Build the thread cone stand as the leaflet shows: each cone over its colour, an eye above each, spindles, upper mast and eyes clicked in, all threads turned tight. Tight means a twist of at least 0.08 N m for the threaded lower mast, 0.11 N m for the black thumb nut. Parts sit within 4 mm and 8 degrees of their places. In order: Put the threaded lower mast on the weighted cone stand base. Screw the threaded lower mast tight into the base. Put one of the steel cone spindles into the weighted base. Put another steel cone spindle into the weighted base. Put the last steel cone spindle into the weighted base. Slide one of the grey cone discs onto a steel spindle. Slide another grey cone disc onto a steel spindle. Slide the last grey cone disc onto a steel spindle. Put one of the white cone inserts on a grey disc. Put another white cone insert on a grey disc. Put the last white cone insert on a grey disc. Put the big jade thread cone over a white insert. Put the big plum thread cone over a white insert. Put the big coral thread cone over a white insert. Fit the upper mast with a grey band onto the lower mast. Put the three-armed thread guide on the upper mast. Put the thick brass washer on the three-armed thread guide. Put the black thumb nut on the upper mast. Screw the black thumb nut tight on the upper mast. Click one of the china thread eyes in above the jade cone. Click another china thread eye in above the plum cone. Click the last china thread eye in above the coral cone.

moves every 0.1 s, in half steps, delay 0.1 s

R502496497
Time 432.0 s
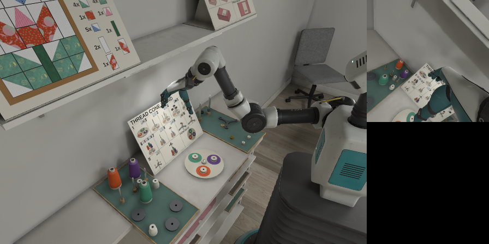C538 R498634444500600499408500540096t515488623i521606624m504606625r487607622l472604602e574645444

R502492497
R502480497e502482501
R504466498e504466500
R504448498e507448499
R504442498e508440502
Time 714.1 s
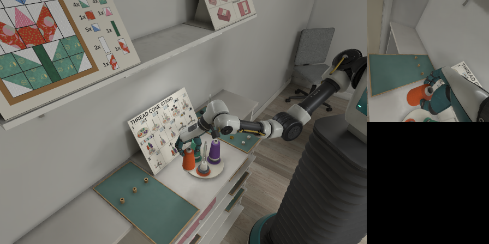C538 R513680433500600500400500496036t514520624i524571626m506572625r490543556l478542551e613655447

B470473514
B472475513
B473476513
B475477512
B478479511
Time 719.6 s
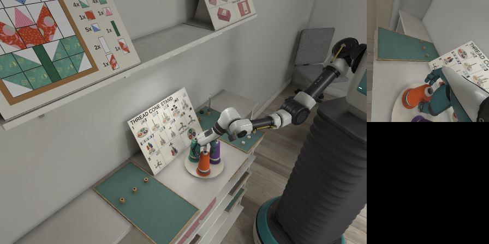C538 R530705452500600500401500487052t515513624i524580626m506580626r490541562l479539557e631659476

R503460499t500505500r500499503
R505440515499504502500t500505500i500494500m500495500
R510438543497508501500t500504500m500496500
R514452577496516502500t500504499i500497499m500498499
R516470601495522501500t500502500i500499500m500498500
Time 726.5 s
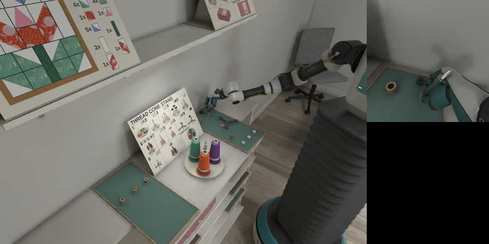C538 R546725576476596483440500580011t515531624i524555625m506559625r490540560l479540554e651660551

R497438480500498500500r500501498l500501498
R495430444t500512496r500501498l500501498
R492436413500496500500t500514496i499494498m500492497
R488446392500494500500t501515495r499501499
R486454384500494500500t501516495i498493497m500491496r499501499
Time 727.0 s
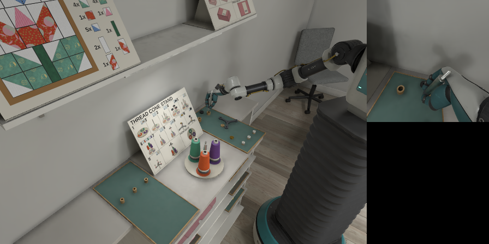C538 R545712565476596482438499579010t515531624i524554625m506559625r490542556l478542551e653659553

R484456378500494500500
R485456381501494498500i498494498
R486456384498494499500
R486456384498494499500
R487458382500494500500
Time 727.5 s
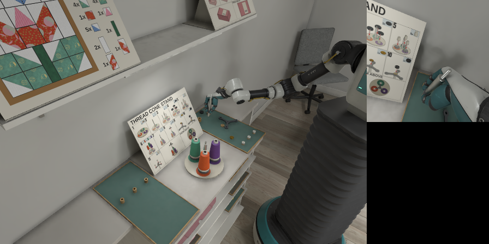C538 R541702537478596481435500576010t515532624i523554625m506559625r490542556l478542551e648668535

R487458382500494500500
R487456382500494500500
R486456384
R487458385500496500500
R487458385500494500500
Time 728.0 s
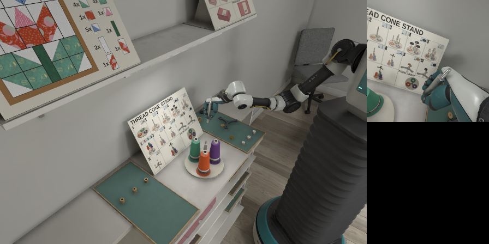C538 R538692508479596480432500573010t515532624i523554625m506559625r490542556l478542551e641671509

R488456383500494500500
R488456383500494500500
R488458387500494500500t500516495i499494498r500501500
R489464397
R491472410500496500500
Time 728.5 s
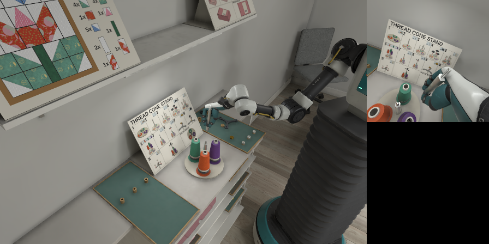C538 R534682479480596479428500569010t514532624i523554625m506559625r490543556l478542551e635665484

R494488430
R496506454499498502500
R499516477
hold
R504500498
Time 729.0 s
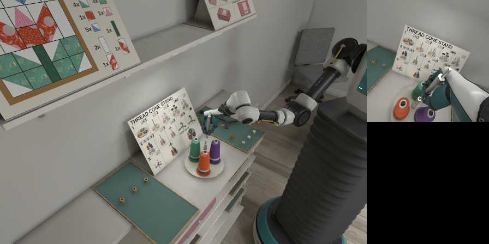C538 R532683467480596479427500568010t514532624i523554625m506559625r490543556l478542551e635663477

hold
R504496498
hold
Rt500516495i499496498m500490496
hold
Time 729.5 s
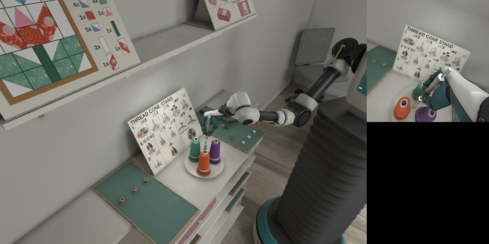C538 R532683466480596479427500568010t514532624i523554625m506559625r490543556l478542551e635663477

hold
hold
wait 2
R502496501
hold
hold
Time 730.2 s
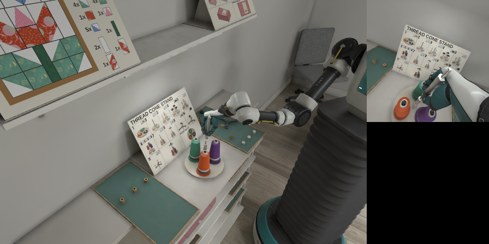C538 R532683467480596479427500568010t514532624i524554625m507560626r490543556l478542551e635663477

hold
R504502498
R504508498
R504512498
R503508499t501516495m499489495
R503508499
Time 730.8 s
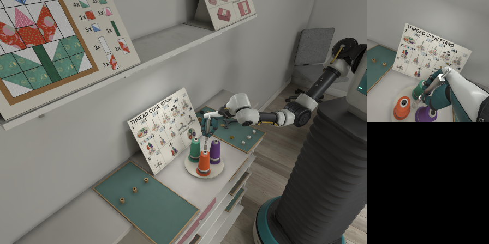C538 R532685466480596479427500568010t514532624i524554625m507560626r490543556l478542551e636663477

R503508499
R503508499
R503506499
hold
R503506499
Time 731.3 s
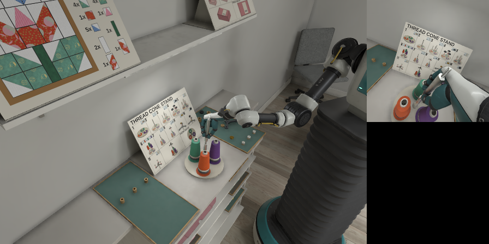C538 R532687467479596479427499568010t514532624i523554625m506559625r490543556l478542551e636663478

R503506499
Ri500497499
hold
hold
R504496498
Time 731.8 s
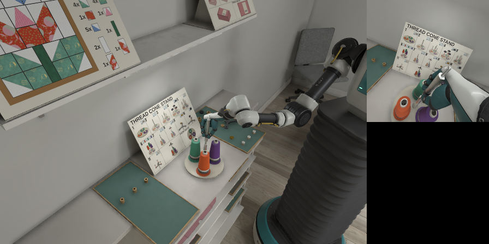C538 R532687467479595479427500568010t515532624i524554625m506559625r490543556l478542551e636663478

R504486498
R503478499
R503474499
R504480500
R504486498
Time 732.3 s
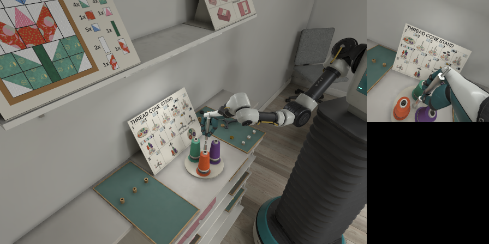C538 R532684467480596479427500568010t514532624i524554625m506559625r490543556l478542551e635663477

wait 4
R503496499
hold
hold
R503506499
R501516498
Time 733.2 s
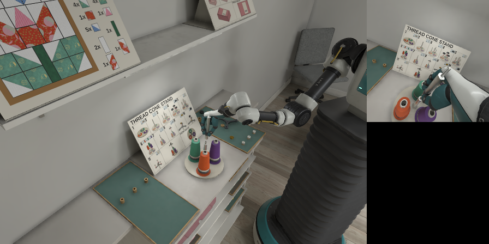C538 R532684467480596479427500568010t515532624i524554625m506559625r490543556l478542551e635663477

R501518498
R501510498
R504508498
R504506498
R505504499
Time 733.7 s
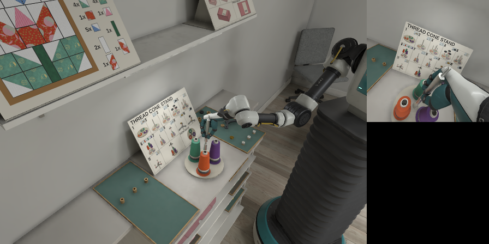C538 R532687466480596479427500568010t515532624i524555625m506559625r490543556l478542551e636663477

hold
Rm499488494
R502496501
hold
hold
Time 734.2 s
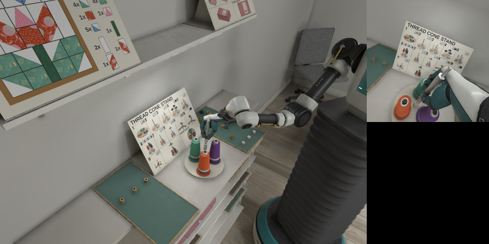C538 R532688466480596479427500568010t515532624i524555625m506559625r490543556l478542551e636664478

hold
R503506499t501526489i497492497m499484492
R503516499t503538480i496485493m499479487
R504522500t503539479i496485493m500478487
R504522500i496484493
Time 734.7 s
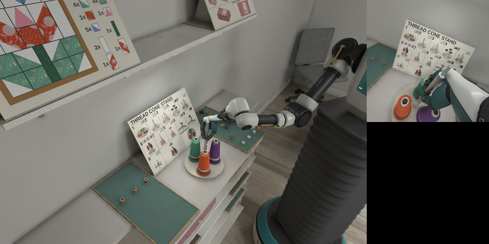C538 R532691466480596479427500568007t516534623i524554625m505558625r490543556l478542551e637664478

R504520500
R504526500i497483492
R504526500t501537480i498481491
hold
R504516500t503537480i497479490m501480490
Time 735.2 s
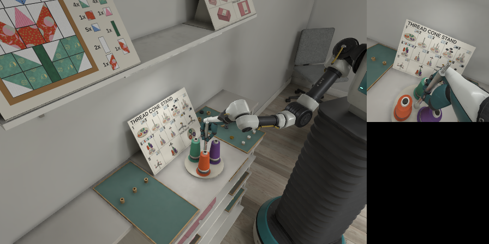C538 R532692466478595478427498568008t517534623i518557625m504558624r490543556l478542551e637664478

R508506502
R507496499
R506488501
R506488501
Rt501537480i495484492m502480490
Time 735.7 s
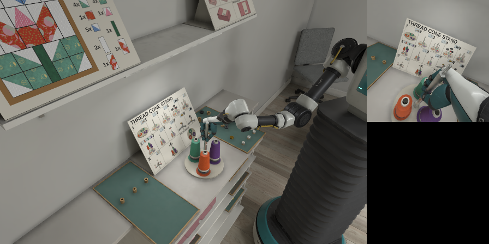C538 R532692466480596479427500568004t519535623i524551624m503557624r490543556l478542551e637664478

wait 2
R506492501i495483491m501479489
R506496501501502498500
R506496501500516500500
R505496499500532500500t500537480i493482490
R505496499500542500500
